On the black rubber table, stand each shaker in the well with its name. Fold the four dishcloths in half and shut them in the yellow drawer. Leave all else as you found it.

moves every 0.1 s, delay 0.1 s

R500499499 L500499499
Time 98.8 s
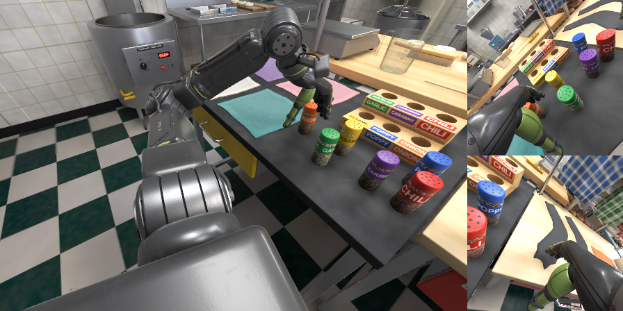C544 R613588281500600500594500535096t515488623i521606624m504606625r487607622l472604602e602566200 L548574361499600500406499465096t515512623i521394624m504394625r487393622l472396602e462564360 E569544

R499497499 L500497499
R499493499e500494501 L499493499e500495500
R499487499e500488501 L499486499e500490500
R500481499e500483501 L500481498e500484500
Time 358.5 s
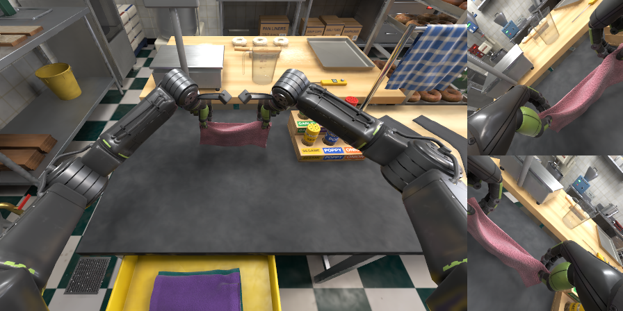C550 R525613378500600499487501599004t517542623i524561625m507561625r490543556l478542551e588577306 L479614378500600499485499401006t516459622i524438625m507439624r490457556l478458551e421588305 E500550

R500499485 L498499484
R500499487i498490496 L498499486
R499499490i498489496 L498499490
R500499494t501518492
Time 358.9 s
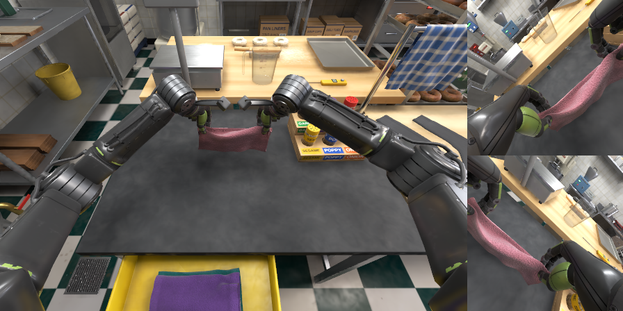C550 R525613373500600499487501599004t517541623i524560625m507561625r490543556l478542551e591578305 L478613373500600499485499401006t516459622i524438625m507439624r490457556l478458551e418590303 E500550

hold
hold
hold
hold
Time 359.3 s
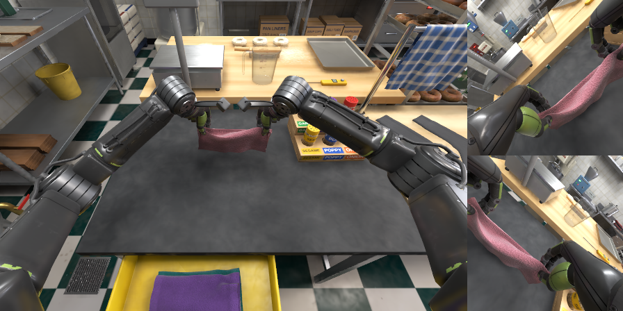C550 R525613373500600499487501599004t517541623i525560625m507561625r490543556l478542551e591578305 L478614372500600499485499401006t516459622i524438625m507439624r490457556l478458551e418590303 E500550

hold
hold
B498501500
B491502500
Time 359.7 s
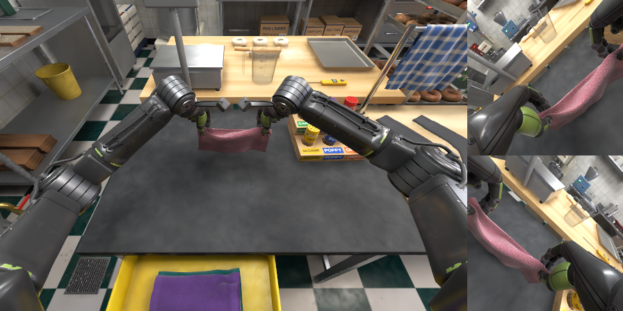C550 R525613372500600499487501599004t517541623i525560625m507561625r490543556l478542551e591578305 L478614372500600499485499401006t516459622i524438625m507439624r490457556l478458551e418590302 E500550

B482504500
B472507500
B463510499
B455512499
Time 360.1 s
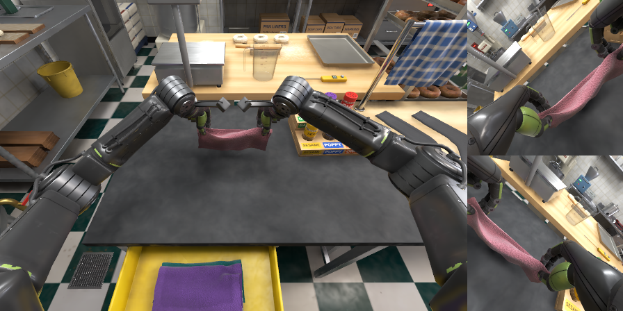C550 R524613371499600499487501599004t517541623i525560625m507561625r490543556l478542551e591578303 L478614371499600499485499401006t516459622i524438625m507439624r490457556l478458551e417590301 E500550

B448514499
B443515500
B438516499
B435517499
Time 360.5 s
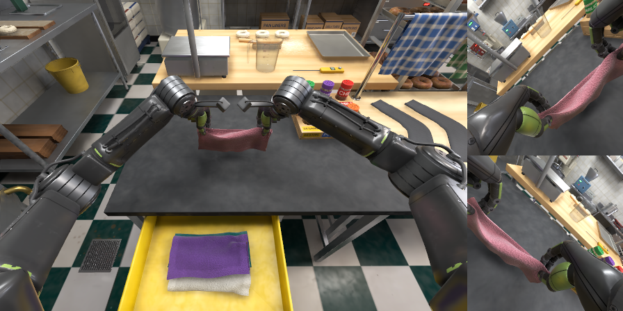C550 R525613372500600499487501599004t517541623i525560625m507561625r490543556l478542551e591578304 L478614372500600499485499401006t516459622i524438625m507439624r490457556l478458551e418590302 E500550

B434517499
B434517500
B436517500
B438517499
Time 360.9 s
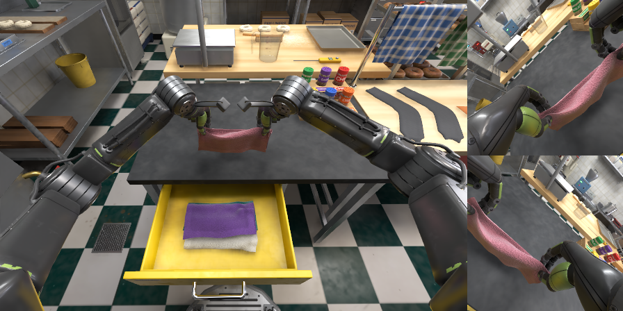C550 R525612373500600499487501599004t517541623i525560625m507561625r490543556l478542551e591579305 L478613372500600499485499401006t516459622i524438625m507439624r490457556l478458551e418590303 E500550

B442515499
B448513499
B455512500
B462510500
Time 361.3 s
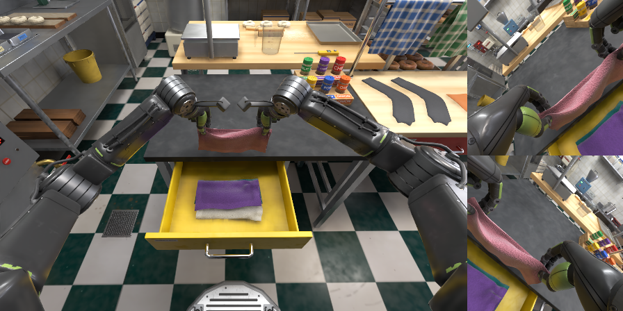C550 R525612373500600499487501599004t517541623i525560625m507561625r490543556l478542551e591579306 L478613373500600499485499401006t516459622i524438625m507439624r490457556l478458551e418590304 E500550

B470508500
B480505499
B490503499
hold
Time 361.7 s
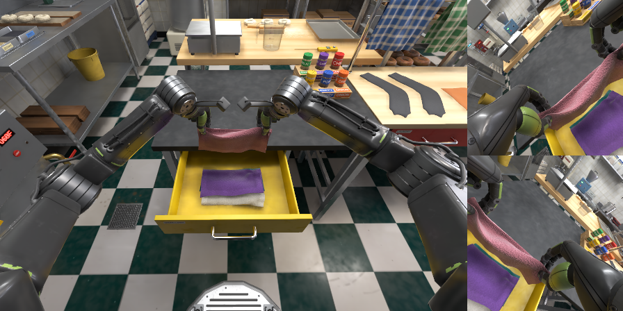C550 R525612374500600499487501599004t517541623i525560625m507561625r490543556l478542551e591579307 L478613373500600499485499401006t516459622i524438625m507439624r490457556l478458551e419590304 E500550

hold
hold
hold
hold
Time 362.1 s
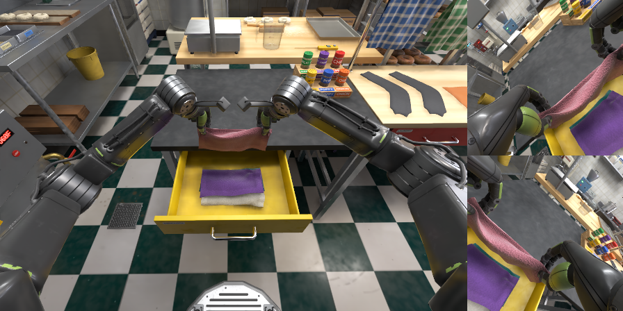C550 R525613372500600499487501599004t517541623i525560625m507561625r490543556l478542551e591578304 L478614372500600499485499401006t516459622i524438625m507439624r490457556l478458551e418590302 E500550

hold
hold
hold
hold
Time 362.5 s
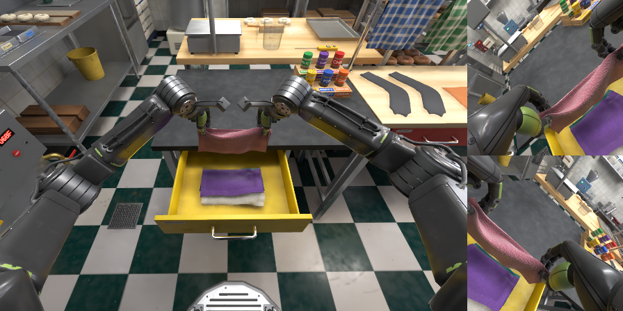C550 R525613373500600499487501599004t517541623i525560625m507561625r490543556l478542551e591578305 L478614372500600499485499401006t516459622i524438625m507439624r490457556l478458551e418590303 E500550

hold
hold
hold
R500499499
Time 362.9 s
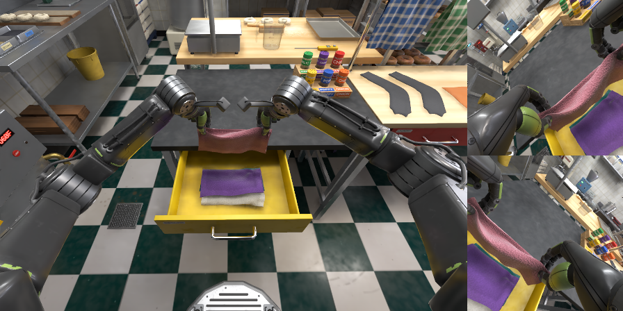C550 R525613373500600499487501599004t517541623i525560625m507561625r490543556l478542551e591578305 L478614372500600499485499401006t516459622i524438625m507439624r490457556l478458551e418590303 E500550

R500499499
L500499499
hold
hold
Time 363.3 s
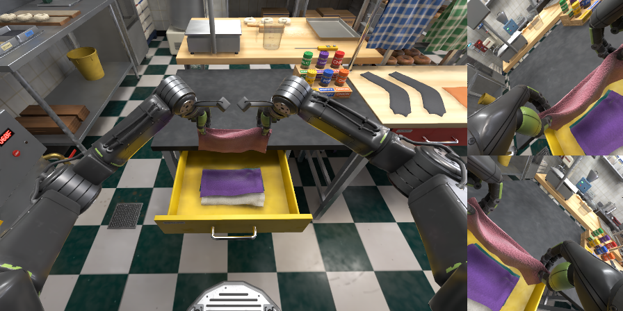C550 R525613373500600499487501599004t517541623i525560625m507561625r490543556l478542551e591578305 L478614372500600499485499401006t516459622i524438625m507439624r490457556l478458551e418590303 E500550

hold
hold
hold
hold
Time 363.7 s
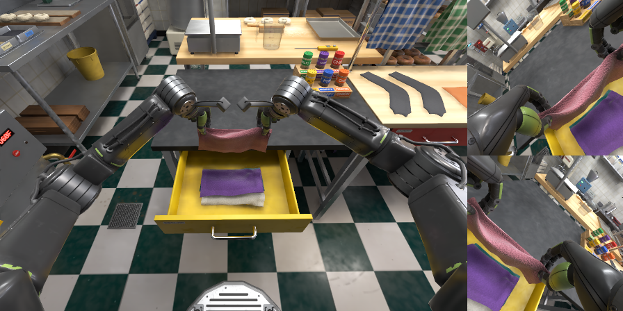C550 R525613373500600499487501599004t517541623i525560625m507561625r490543556l478542551e591578305 L478614372500600499485499401006t516459622i524438625m507439624r490457556l478458551e418590303 E500550

hold
hold
hold
L499499499
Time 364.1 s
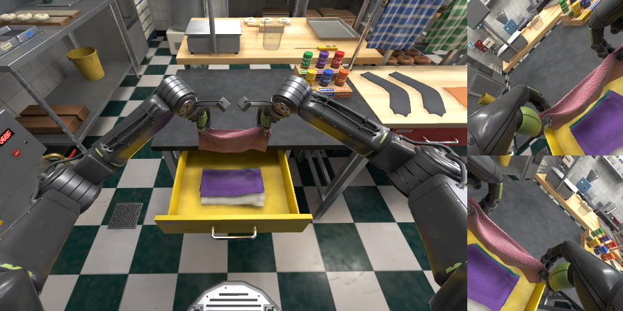C550 R525613373500600499487501599004t517541623i525560625m507561625r490543556l478542551e591578305 L478614372500600499485499401006t516459622i524438625m507439624r490457556l478458551e418590303 E500550

R500502499500499500500 L499503499
R500507500 L499507500
R499511501500499500500 L498511501
R499513502501498500500 L498512501500501500500
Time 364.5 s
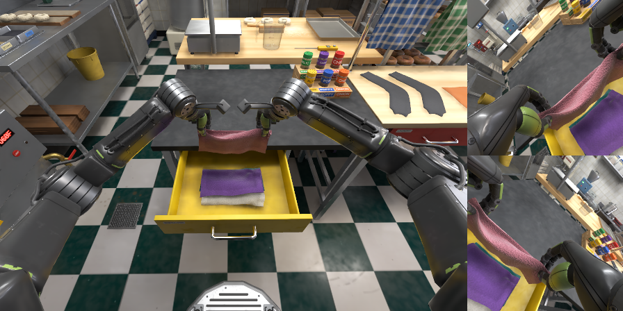C550 R524616373500600499486501599004t517541623i525560625m507561625r490543556l478542551e590580305 L478617373500600499485499401006t516459622i524438625m507439624r490457556l478458551e418591302 E500550

R499515502501497500500 L498514501501501500500
R499516502 L498516501
R498517502500498500500 L498517502
R498517502500497499500 L498516502500501500500
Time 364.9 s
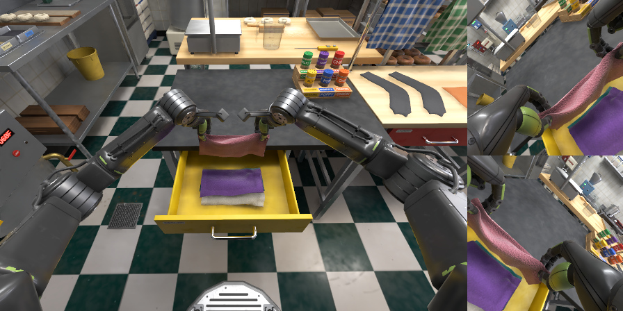C550 R524623374499600499482501598004t517541623i525560625m507561625r490543556l478542551e590583304 L477624374500600499484499401006t517459622i524438625m507439624r490457556l478458551e418594300 E500550

R498516502501497500500 L498516501
R498516502501497500500 L498516501
R499517502 L498516502501501500500
R499516502501498500500 L498516501
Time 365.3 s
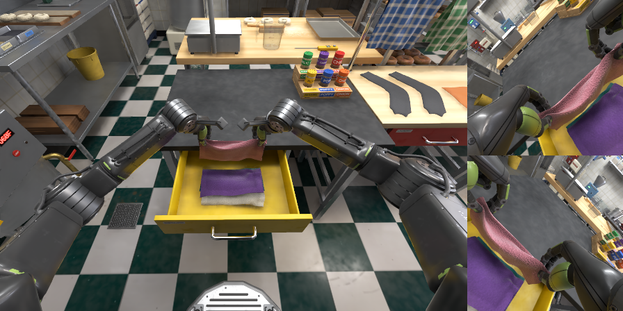C550 R523631376500600500478500598004t517541623i525560625m507560625r490543556l478542551e588586303 L477631375500600500483499402006t517459622i524438625m507439624r490457556l478458551e418597298 E500550

R499516501 L498516500
R500517499500499500500 L499516499
R500517498 L500517498
R500517497 L500516498
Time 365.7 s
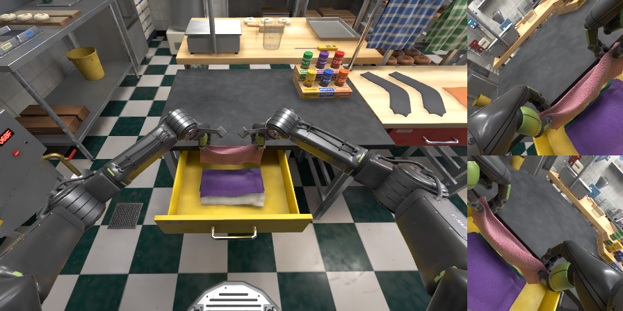C550 R522638376500600500477500597004t517541623i525560625m507560625r490543556l478542551e587589302 L476639375500600500482500402006t517459622i524438625m507439624r490457556l478458551e418599296 E500550

R500516496e499504498 L500516497
R500514495 L500515495
R501512492 L500512491
R501510487 L499510487
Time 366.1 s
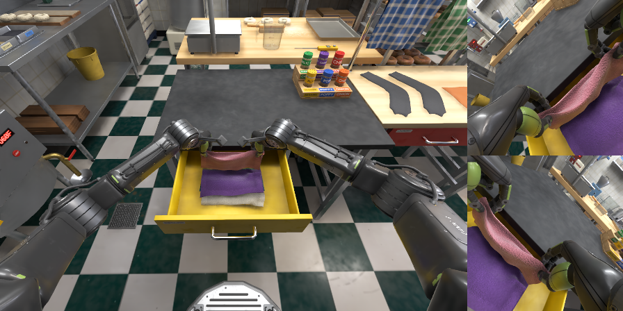C550 R522645374500600500477500597004t517541623i525560625m507560625r490543556l478542551e587592300 L476646373500600500482500402006t517459622i524438625m507439624r490457556l478458551e418602294 E500550

R500508484 L499508484
R500507483 L499507483
R500507483 L499508483e493504492
R500507484 L500508484e493503493
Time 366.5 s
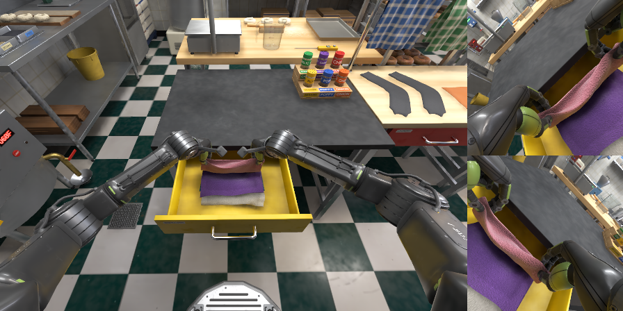C550 R522649368500600500477500597004t517541623i525560625m507560625r490543556l478542551e590595297 L476650366500600500482500402006t517459622i524438625m507439624r490457556l478458551e415605290 E500550

R500509484501501500500 L500508484501500500500
R501509484 L500508484
R501509483502502500500 L500509484501500500500m499509496
R500508484502503500500 L499509484502500500500
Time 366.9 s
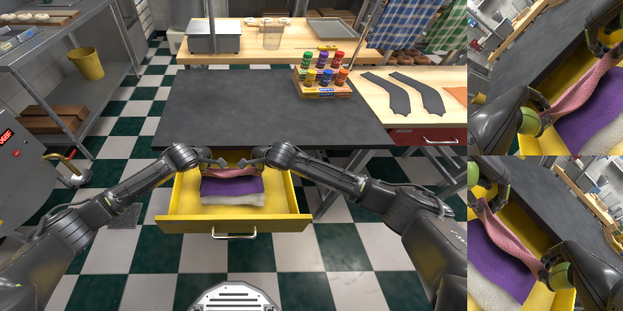C550 R522653361499600502478498598004t517541623i525560625m507560625r490543556l478542551e593598293 L476654360500600501483501402006t517459622i524438625m506439624r490457556l478458551e413608286 E500550

R500509484502503500500 L499509484502501500500
R500509484502502500500 L499509484502500499500
R500510484502502500500 L500509484502500499500
R500510485501502500500 L500510484
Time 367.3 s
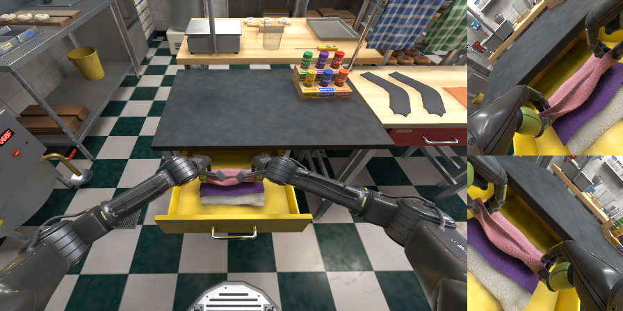C550 R522657355499600505482495598004t517541623i525560625m507561625r490543556l478542551e594602289 L476658354501600504482505402006t516459622i524438625m506439624r490457556l478458551e410611280 E500550

R500510485 L500510485t501484494
R501510486 L500510486
R501510486 L500510487
R500508487e502502495 L499509487
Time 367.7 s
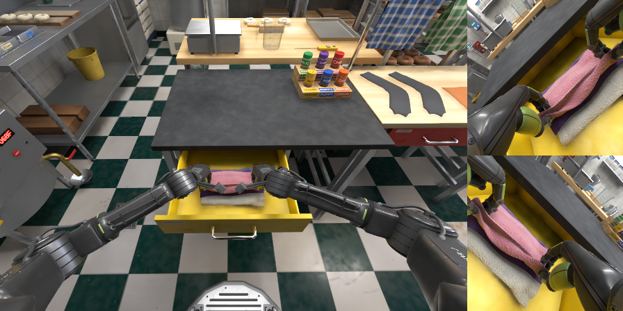C550 R522662349499600505483495598004t517541623i525560625m507561625r490543556l478542551e595605285 L476663348501600505482505402006t517459622i524437625m506439624r490457556l478458551e409613276 E500550

R500507489e502502496 L499507489t501484493i498511497
R500506491e501502497 L499506491
L500503495
R501500498 L500500498m500510496
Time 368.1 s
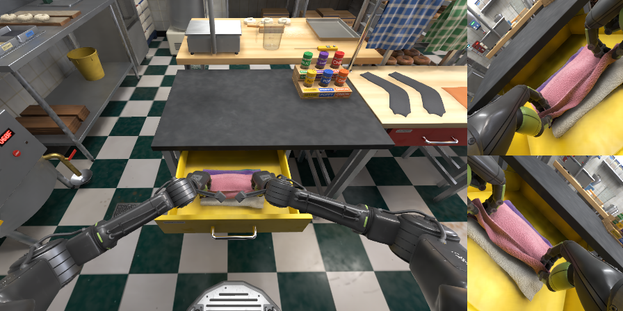C550 R522665346499600505483495598004t517541623i525560625m507561625r490543556l478542551e595606284 L476666344501600505482505402006t516459623i523437625m506439624r490457556l478458551e408614273 E500550

hold
hold
R500497498t500517493i497490497 L499497498501500500500m499510496
R501496498t500511496i498493498m499493497r500499502l500499501 L499496498t500490496i499507497m499506497r500501501l501501501
R501495498t498493500i499504500m500504499r501496504l501497503 L499495498t499507501i500498500m499496500r500501504l501501503
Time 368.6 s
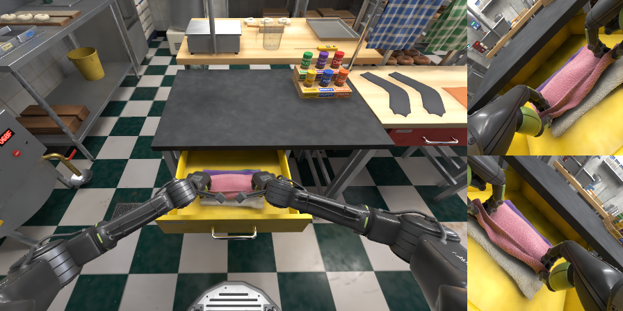C550 R522664345499600505483495598004t517541623i524560625m506560625r490543556l478542551e596605283 L476665344501600505482505402006t517459623i523437625m507439625r490457556l478458551e408614273 E500550

R501495498t498489501i500504500m500504500r500498508l501498507 L499495498t499512502i500497500m500495501r500502505l500502504
R502495498t498478501i500514500m500514500r500499507 L498494498t498522501i500488500m500487500l501502507
R501495498t499487501i500507500m500506500l500500504 L499494498t499513501i500495500m500494501r500503504l500501505
R500494498t500486500i500511500m500510500r500500502 L500495498t500513500i500490500m500490500r500502504l500501504
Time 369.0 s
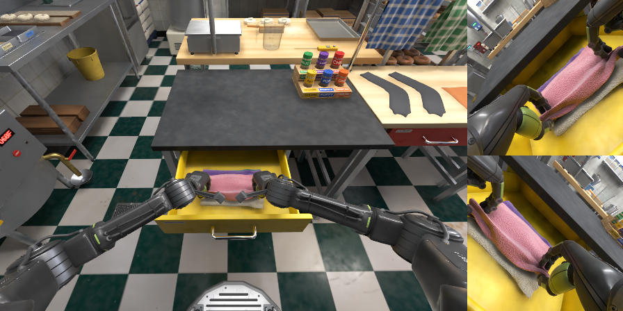C550 R523663345499600505483495598029t515525624i524570625m506570625r490540564l479539558e597605283 L475663344501600505482505402031t515475624i523430625m506430625r490459562l479461557e407613273 E500550

R500494498t500496500i500504500m500503500l500500501 L500495499t500504500i500496500m500496500
R500495499t500493500i500507500m500507500r500500501 L500495499t500506500i500493500m500493500
R501495499 L499495498t500504500r500499501
L499496498
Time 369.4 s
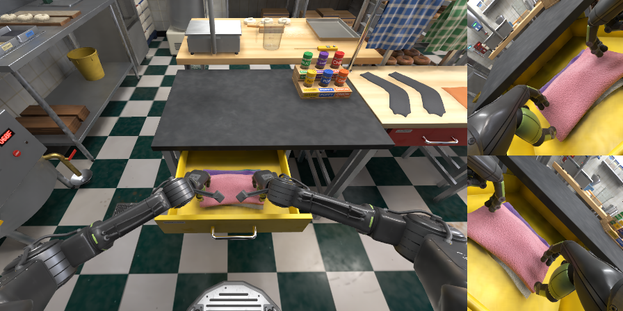C550 R523661344499600505483495598046t515517624i524577625m506577625r490540566l478539559e597604283 L475662343501600505482506402046t515483624i523423625m506422625r490461565l478461560e407613273 E500550

Lr500499501
hold
hold
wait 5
R500494499m500501500 L500494499
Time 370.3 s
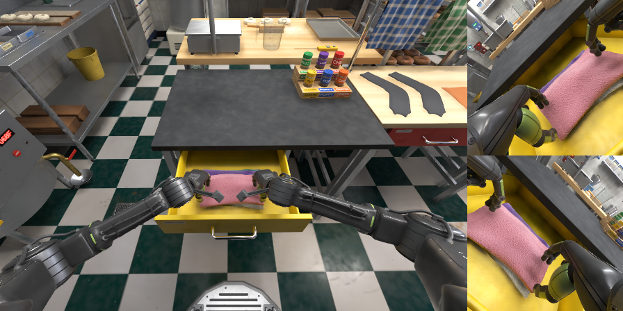C550 R523661344499600505483495598050t515515624i524579625m506579625r490540566l478539559e597604283 L475661343501600505482505402050t515486624i523421625m506421625r490460566l478461560e406613273 E500550

R501488499t500499500i500501500 L500488499t500501500i500499500m500499500
R502483499 L499483499
R502481499 L498481499
R503478498500501500500 L497478498500500501500
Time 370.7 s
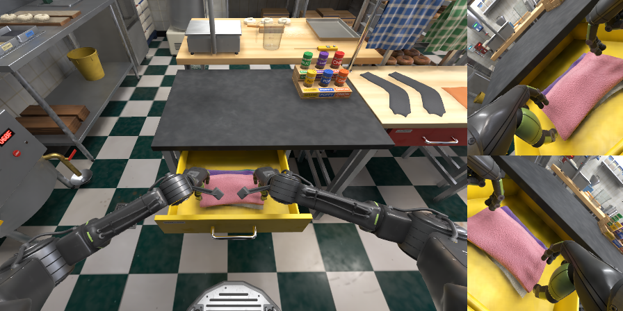C550 R524654344499600505483495598051t515514624i524580625m506580625r490540566l478539559e599602284 L475655343501600505482506402051t515486624i523420625m506420625r490460566l478461560e405611274 E500550

R504476496 L496476497e494491507
R506476494499501500500 L495476495499499500500e492490506
R507477493498501500500 L494477493498498500500
R506478493498501500500 L494478492498499500500
